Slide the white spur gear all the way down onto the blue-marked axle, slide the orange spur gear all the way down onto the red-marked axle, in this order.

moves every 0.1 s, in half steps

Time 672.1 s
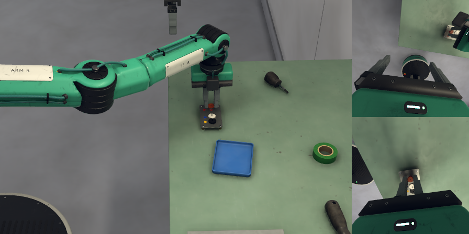C540 R521771576500600500600500503017e449705516 L495727621499600500502500400110e432710678

hold
R498502494
hold
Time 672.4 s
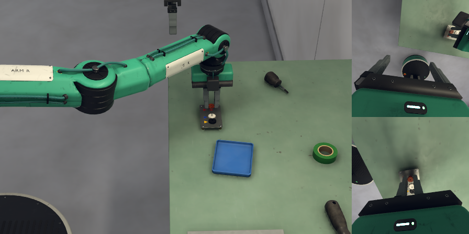C540 R521771576500600500600500503017e449705516 L495727621499600500502500400110e432710678

hold
hold
R498502496
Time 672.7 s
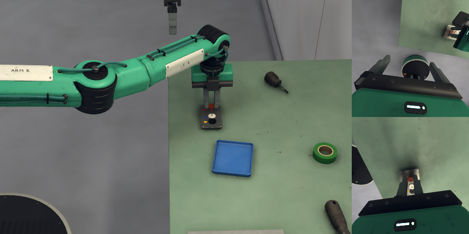C540 R521771576500600500600500503017e449705516 L495727621499600500502500400110e432710678

R498504496
hold
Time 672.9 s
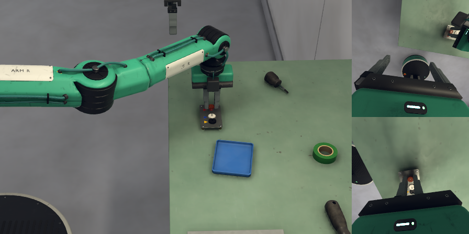C540 R521772576500600500600500503017e449706516 L495727621499600500502500400110e432710677

hold
hold
R498502496
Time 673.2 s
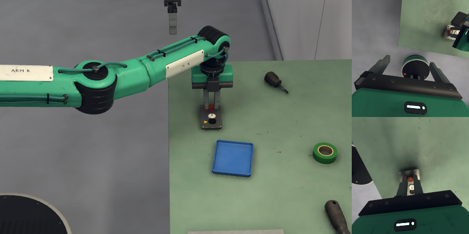C540 R521772576500600500600500503017e449706516 L495727621499600500502500400110e432710677

R498506496
R498510496
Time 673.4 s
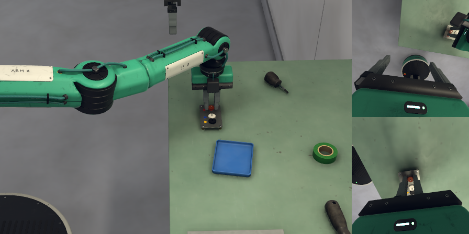C540 R521773576500600500600500503017e449706517 L495727621499600500502500400110e432710678

R498508496
R498504496
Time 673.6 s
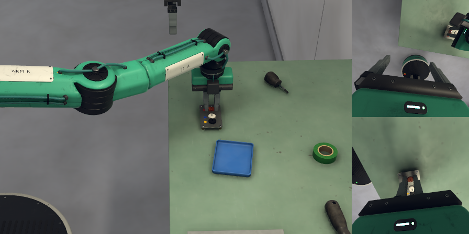C540 R521774576500600500600500503017e449707517 L495727621499600500502500400110e432710678

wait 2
R496498498500500500500
hold
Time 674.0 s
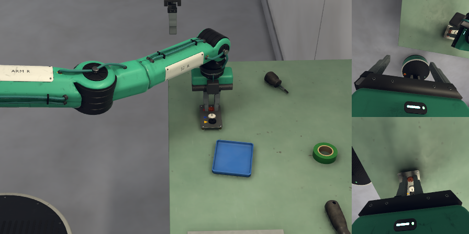C540 R521774576500600500600500503017e449707517 L495727621499600500502500400110e432710678

hold
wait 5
R496498498500500500512
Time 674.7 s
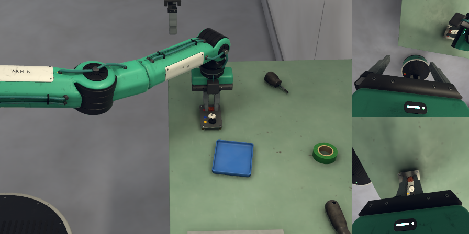C540 R521774576500600500600500503017e449707517 L495727621499600500502500400110e432710678

hold
hold
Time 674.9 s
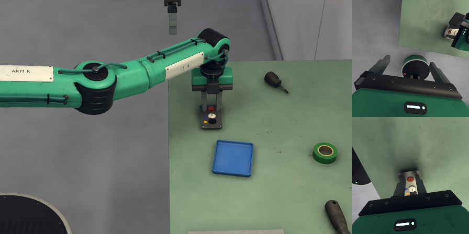C540 R521774576500600500600500503029e449707517 L495727621499600500502500400110e432710678

hold
R496492496
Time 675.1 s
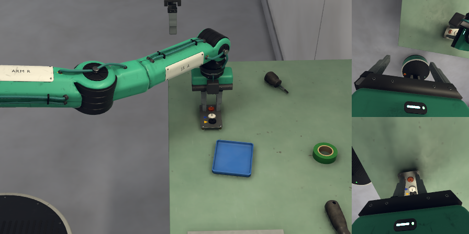C540 R521774576500600500600500503029e449707517 L495727621499600500502500400110e432710678

R498476496
R498456496500500498500
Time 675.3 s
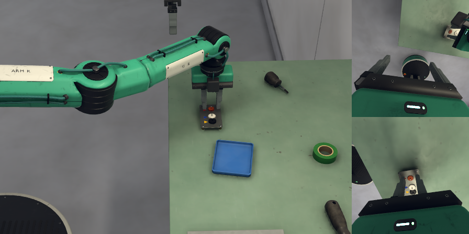C540 R521771576500600500600500503029e449706517 L495727621499600500502500400110e432710678

R496428496
R496410496
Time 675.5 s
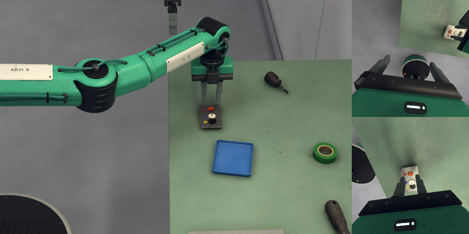C540 R521762576501600500600499503029e450703514 L495727621499600500502500400110e432710678

R496416498
R496438498
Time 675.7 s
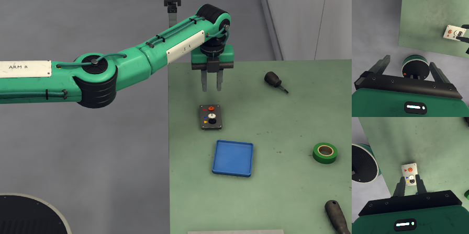C540 R521754576501600500600499503029e451698513 L495727621499600500502500400110e432710678

R496466498
hold
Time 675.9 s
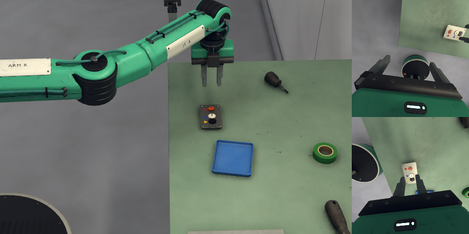C540 R521751576500600500600500503029e451696513 L495727621499600500502500400110e432710678

hold
hold
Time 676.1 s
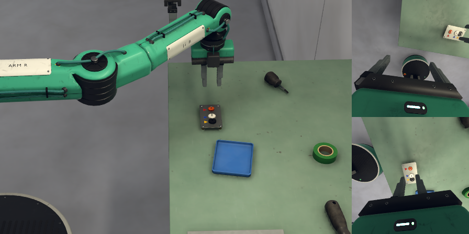C540 R521751576500600500600500503029e451696513 L495727621499600500502500400110e432710678

hold
hold
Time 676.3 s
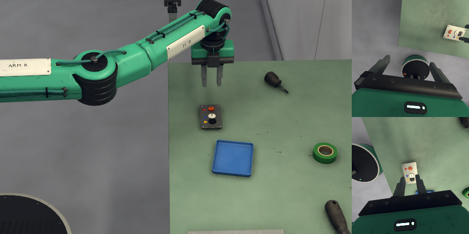C540 R521751576500600500600500503029e451697513 L495727621499600500502500400110e432710678

hold
hold
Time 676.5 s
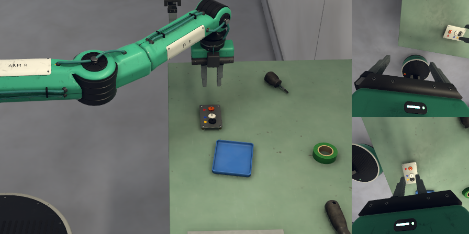C540 R521751576500600500600500503029e451697513 L495727621499600500502500400110e432710678

hold
hold
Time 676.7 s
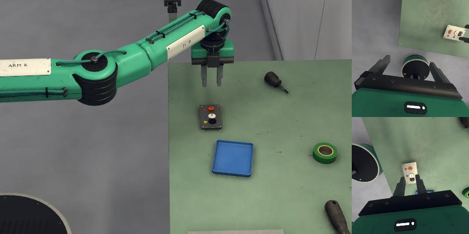C540 R521752576500600500600500503029e451697513 L495727621499600500502500400110e432710678

done
